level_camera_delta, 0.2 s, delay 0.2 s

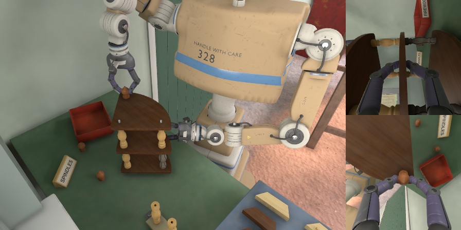R -169 510 723, 0 100 0, -98 0 19, 20, tips 0 -18 145, 0 18 146. L -76 665 676, -100 -1 10, -1 100 -1, 6, tips 0 11 145, 0 -11 146. Base. Camera 802, 0 66 75, 100 0 0

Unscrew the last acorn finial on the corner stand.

R499500500500409500485t500522490i500467483 L500500500500500500494t500479489i500532481 B500500500
